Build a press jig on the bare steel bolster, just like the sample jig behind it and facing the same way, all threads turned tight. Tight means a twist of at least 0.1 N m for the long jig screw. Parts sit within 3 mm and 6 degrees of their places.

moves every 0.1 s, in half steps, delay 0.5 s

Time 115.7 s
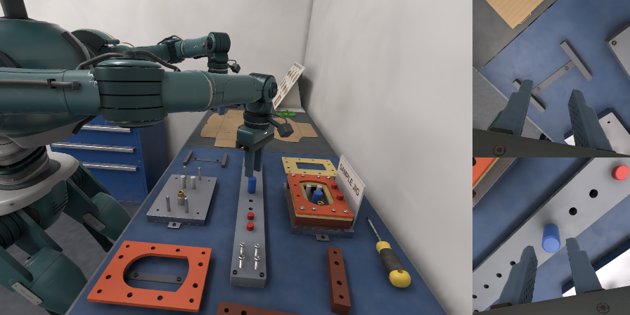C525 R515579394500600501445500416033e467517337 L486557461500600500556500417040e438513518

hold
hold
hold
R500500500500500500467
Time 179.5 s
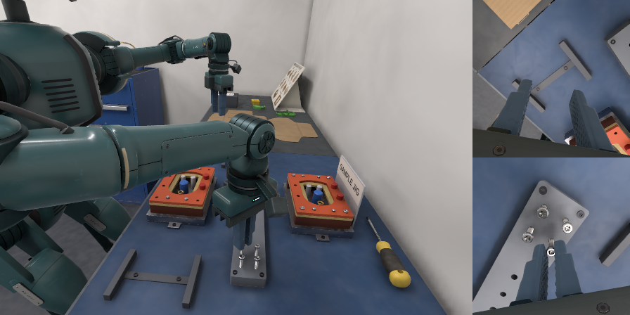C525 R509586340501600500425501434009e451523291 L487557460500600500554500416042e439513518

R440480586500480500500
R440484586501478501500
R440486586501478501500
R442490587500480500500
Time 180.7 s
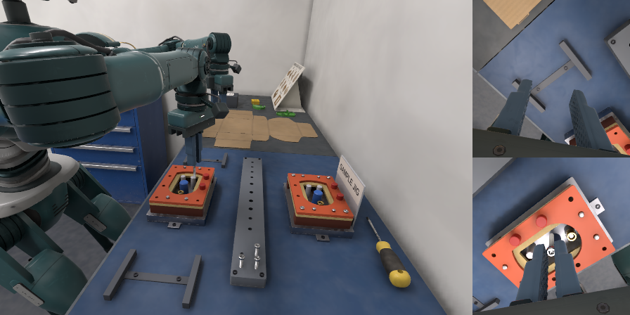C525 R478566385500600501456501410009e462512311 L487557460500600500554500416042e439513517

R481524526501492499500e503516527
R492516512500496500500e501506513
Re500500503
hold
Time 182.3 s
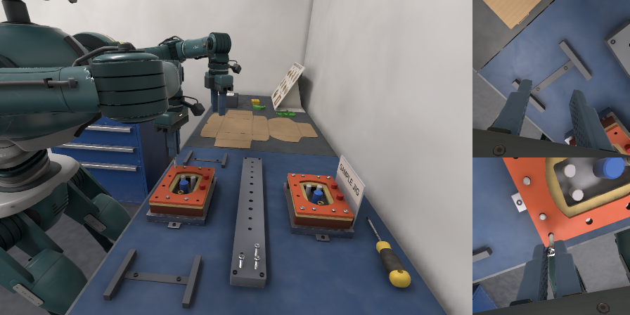C525 R460575411500600501478501402009e467515335 L487557460500600500554500416042e439513518

hold
hold
R500502500500544500500
R500502500500590500500
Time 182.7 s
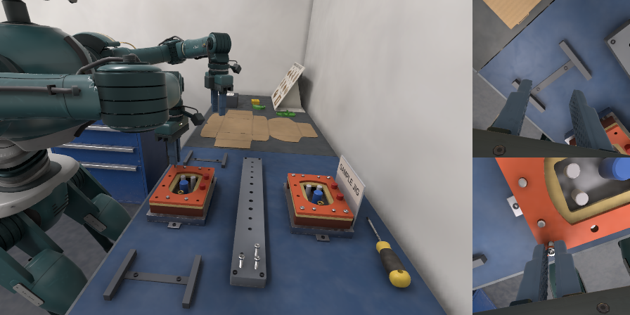C525 R460581411500600502478502402009e468518335 L487557460500600500554500416042e439513518

R500502500500608500500
R500502500500610500500
R500502500500610500500
R500502500500610500500
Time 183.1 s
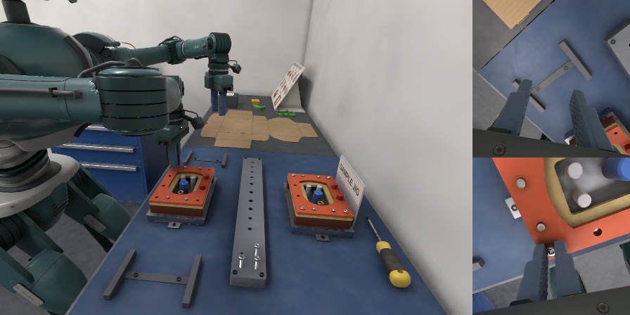C525 R460583411500600502478502402009e468519335 L487557460500600500554500416042e439513518

R500502500500610500500
R500502500500610500500
R500502500500610500500
R501502499500610500500
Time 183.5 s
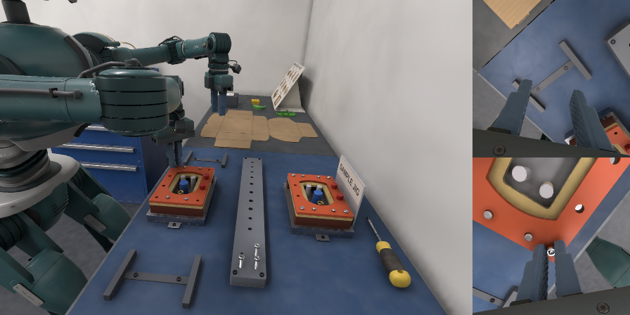C525 R460583411500600501419501442009e468519335 L486557460500600500554500416042e439513518

R501502499500608500500
R501502499500610500500
R501502499500610500500
R501502499500610500500
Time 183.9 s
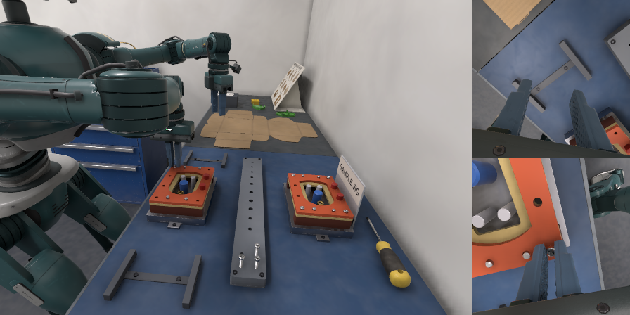C525 R460583411500600501402500520009e468520336 L486557460500600500554500416042e439513518

R501502499500610500500
R501502499500602500500
R501502499500564500500
hold
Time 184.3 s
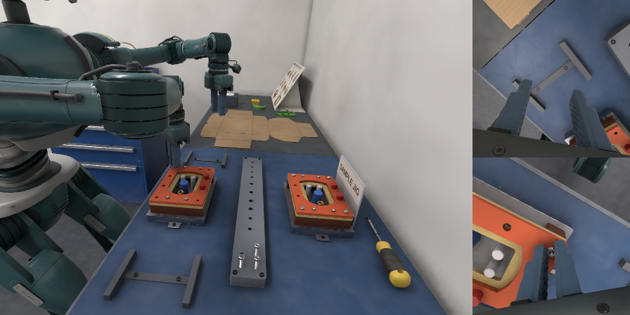C525 R460583411500600501447499585009e468520336 L486557460500600500554500416042e439513518

R501502499500504500500
hold
hold
R501502499500498500510
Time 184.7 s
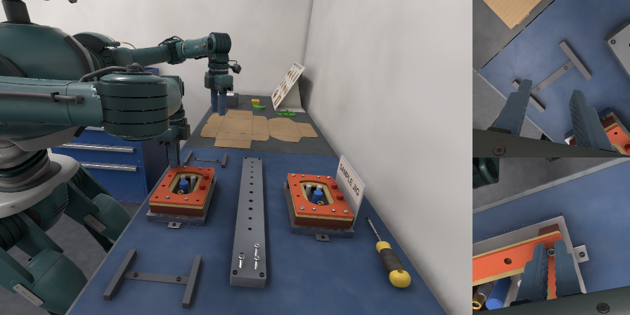C525 R460583411500600501524499597009e468521335 L486557460500600500554500416042e439513518

R501502499500498500505
R500502500500492500500
R500500500500454500500
R500500500500412500500
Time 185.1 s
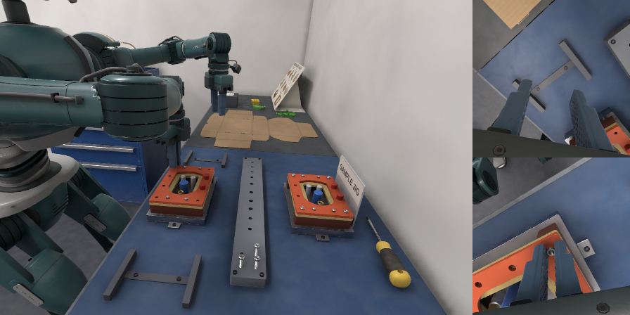C525 R460583411499600501534499594009e468521335 L486557460500600500554500416042e439513518

R500498500500392500500
R500500500500390500500
R500500500500390500500
R500500500501388499500
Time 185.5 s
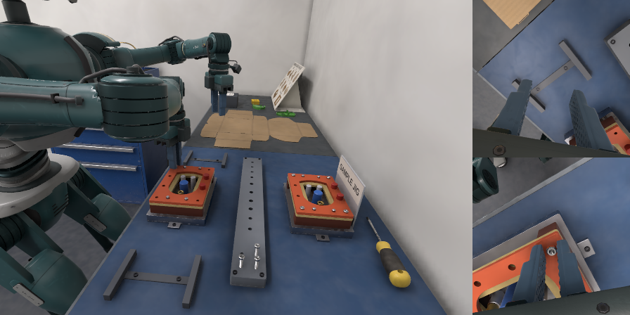C525 R460584411499600501532499595014e468521335 L487557460500600500554500416042e439513518

R500500500501388499500
R500500500500388500500
R500500500500388500500
R500500500500390500500
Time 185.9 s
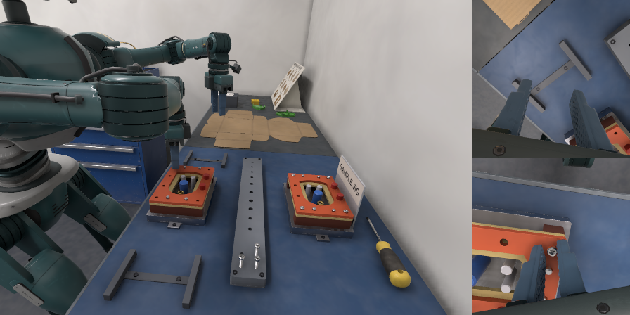C525 R460584411499600501460499592014e468521335 L487557460500600500554500416042e439513518

R500500500500390500500
R500500500500390500500
R500498500500390500500
R500498500500388500500
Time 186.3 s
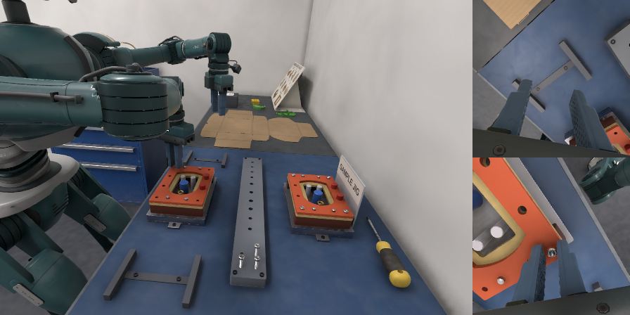C525 R460584411500600501405500532014e468521335 L487557460500600500554500416042e439513518

R500500500500388500500
R500500500500388500500e500492500
R500500500500390500500
R501500501500390500500
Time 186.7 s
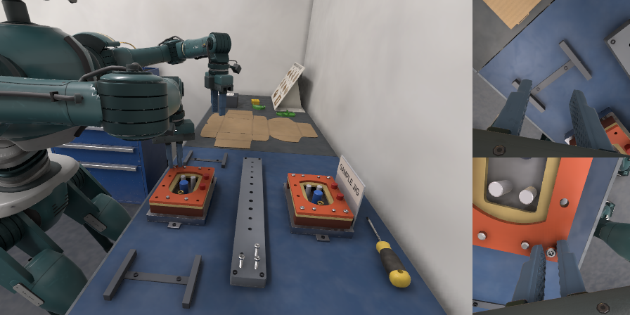C525 R460584411500600501413501452014e468521335 L487557460500600500554500416042e439513518

R500502500500388500500
R500500500500388500500
R500500500500388500500
R500500500500396500500
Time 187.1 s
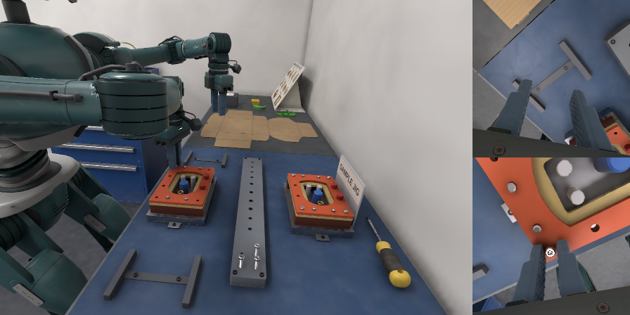C525 R460584411500600502478502403014e468520335 L487557460500600500554500416042e439513518

R500500500500434500500
hold
hold
R500500500500500500486
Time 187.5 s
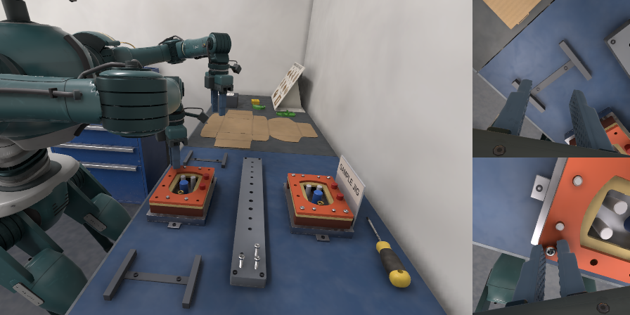C525 R460584411500600502557502418014e468520335 L487557460500600500554500416042e439513518

hold
hold
hold
R500500500499508499500
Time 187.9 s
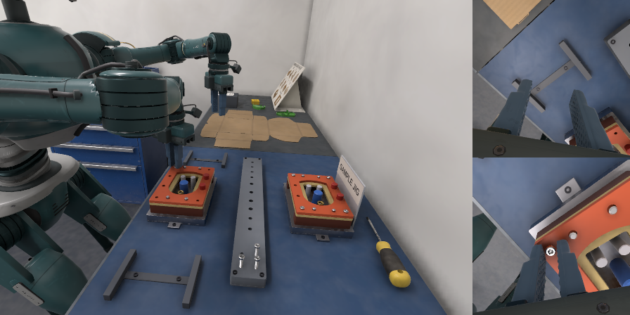C525 R460584411499600502589501455014e468520335 L487557460500600500554500416042e439513518

R500500500499546499500
R500500500500588500500
R501500499500608500500
R501500499500612500500
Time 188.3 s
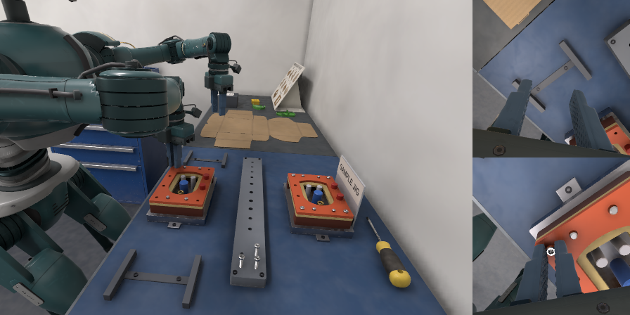C525 R460584411499600502589502455010e468520335 L487557460500600500554500416042e439513518

R501500499500610500500
R501500499500610500500
R501500499500612500500
R501500499500612500500
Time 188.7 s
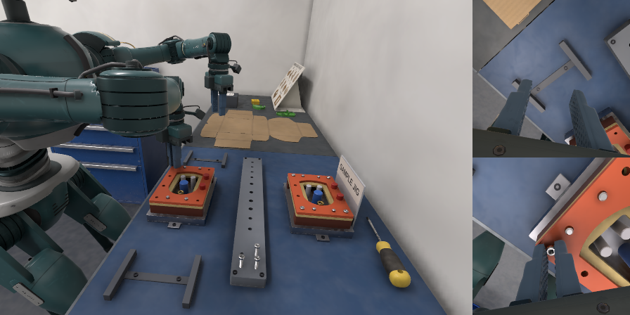C525 R460584411500600502570501428009e468520335 L487557460500600500554500416042e439513518

R501500499500610500500
R501500499500612500500e500496500
R501500499500612500500
R500500497500612500500
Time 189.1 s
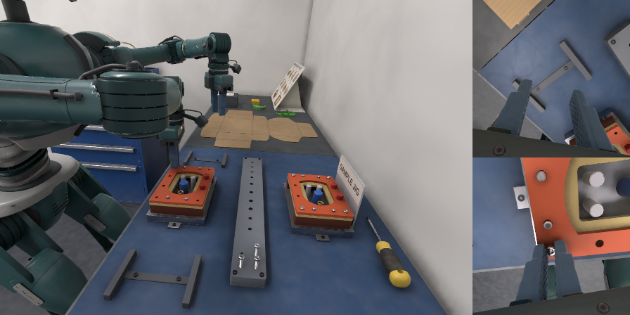C525 R460584411500600502494502400009e468520335 L486557460500600500554500416042e439513518

R500500497500610500500
R500500497499610501500
R500500497499612501500
R500500497499612501500
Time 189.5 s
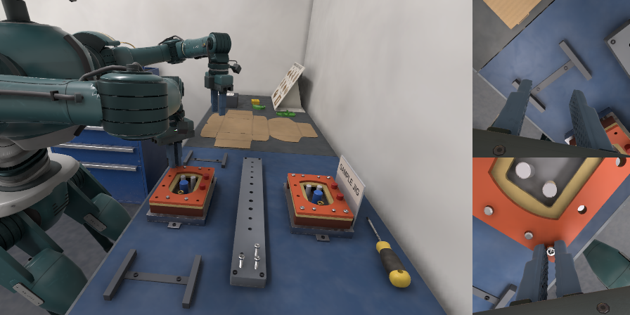C525 R460584411500600502422501438009e468520335 L487557460500600500554500416042e439513518

R500500497499612501500
R500500497499610501500
R500500497500612500500
R500500497499612499500
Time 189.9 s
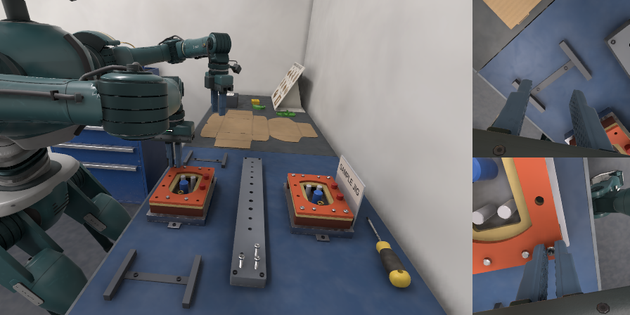C525 R460584411500600502401500516009e468521335 L487557460500600500554500416042e439512518

R499500499499612501500e501494501
R499500499499604501500
R499500499499566501500
hold
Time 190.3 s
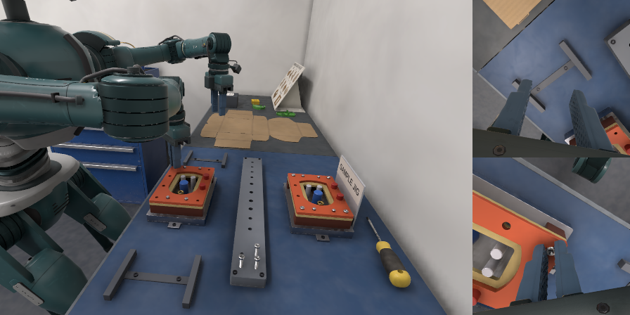C525 R460584411500600501445499584009e468521335 L487557460500600500554500416042e439512518

hold
hold
R499500499500500500510
R499500499500500500505
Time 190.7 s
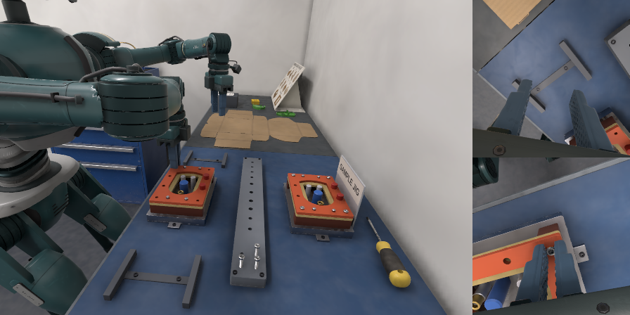C525 R460584411500600501524499597009e468521335 L487557460500600500554500416042e439513518

hold
hold
R500500500500476500500
R500500500500430500500
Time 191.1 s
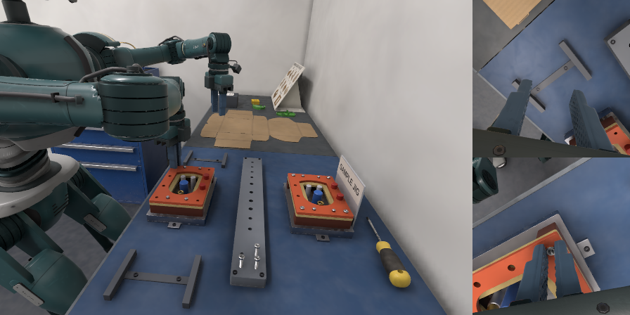C525 R460584411499600501534499594009e468521335 L487557460500600500554500416042e439513518

R500500500500400500500
R501500501500390500500
R501500501500388500500
R500500500500390500500
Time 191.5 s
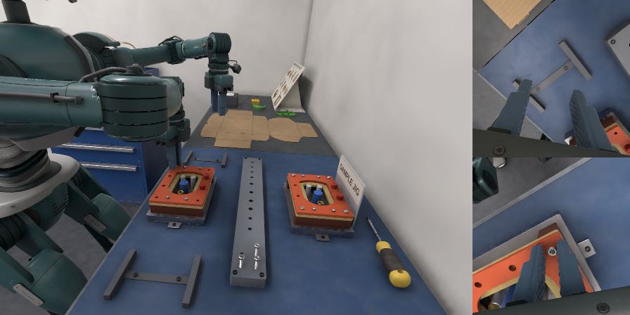C525 R460584411499600501532499595014e468521335 L487557460500600500554500416042e439513518

R500500500500388500500
R500498500501388499500
R500498500501390499500
R500500500500388500500
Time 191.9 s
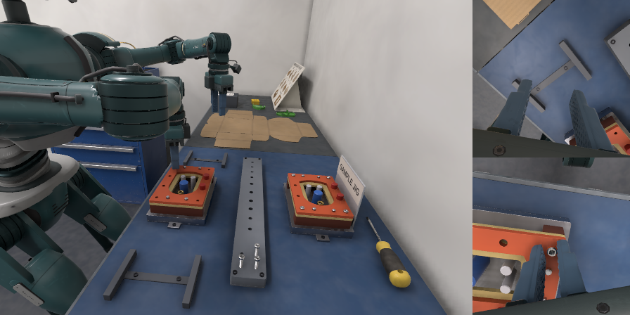C525 R460584411499600501460499592014e468521335 L487557460500600500554500416042e439513518

R500500500500388500500
R500500500500390500500
R500500500500390500500
R500500500500388500500
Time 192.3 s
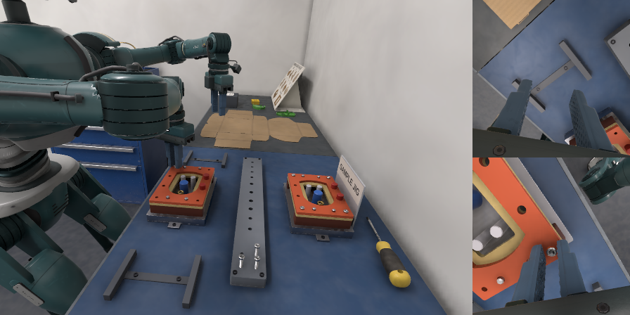C525 R460584411500600501405500532014e468521335 L487557460500600500554500416042e439513518

R500500500500388500500
R500500500500388500500
R500500500500390500500
R500500500500390500500
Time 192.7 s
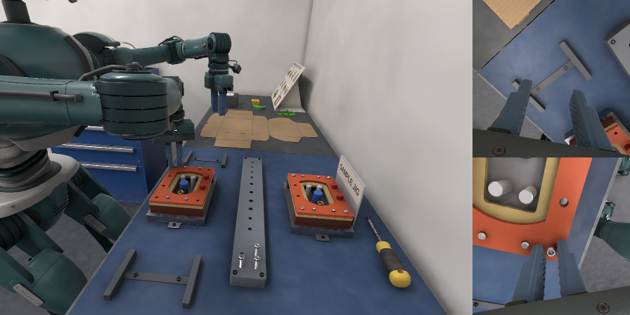C525 R460584411500600501412501452014e468520335 L487557460500600500554500416042e439513518

R500500500500388500500e500494500
R500500500500390500500
R500500500500388500500
R500500500500388500500
